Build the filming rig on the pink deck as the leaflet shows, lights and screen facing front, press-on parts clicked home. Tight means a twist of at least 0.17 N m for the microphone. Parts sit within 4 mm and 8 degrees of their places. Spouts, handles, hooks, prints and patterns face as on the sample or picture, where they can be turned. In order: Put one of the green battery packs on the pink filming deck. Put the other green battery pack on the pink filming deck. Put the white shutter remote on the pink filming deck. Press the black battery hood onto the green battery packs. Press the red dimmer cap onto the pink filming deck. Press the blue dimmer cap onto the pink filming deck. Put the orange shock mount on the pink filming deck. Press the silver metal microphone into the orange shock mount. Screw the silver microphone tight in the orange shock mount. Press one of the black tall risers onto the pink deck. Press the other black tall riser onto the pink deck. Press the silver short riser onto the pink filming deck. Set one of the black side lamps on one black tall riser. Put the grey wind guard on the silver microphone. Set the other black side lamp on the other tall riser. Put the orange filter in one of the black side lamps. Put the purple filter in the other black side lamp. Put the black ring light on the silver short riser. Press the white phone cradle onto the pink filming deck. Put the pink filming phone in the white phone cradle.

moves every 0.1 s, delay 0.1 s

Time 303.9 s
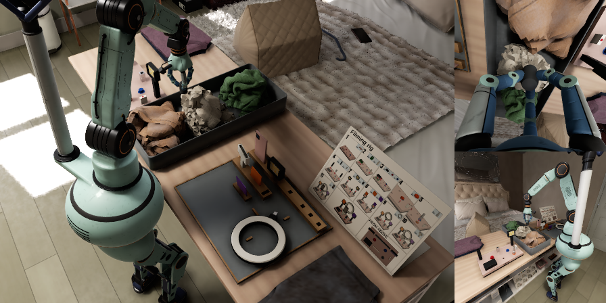C547 R452763584501600500467500594023t500480646i516510646m482510646e424650519

R451502526500488501500
R450502526500488500500
R450503526500488500500
R450502526501488501500
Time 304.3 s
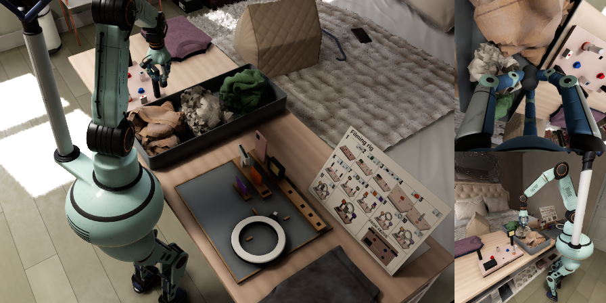C547 R430764596502600500451500587023t500480646i516510646m482510646e418652525

R451502526501489501500
R451502527500489501500
R450504527500488501500
R451507526500488501500
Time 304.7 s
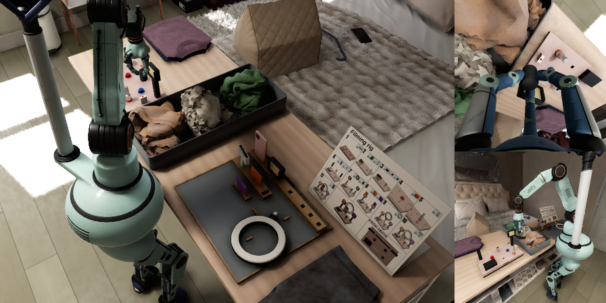C547 R408765607501600500437500577023t500480646i516510646m482510646e411656534

R456516523500490501500
R465530519500492501500t500514493i483490491m518490490
R477536512500494501500t500516492i482489489m520489488
R489532506
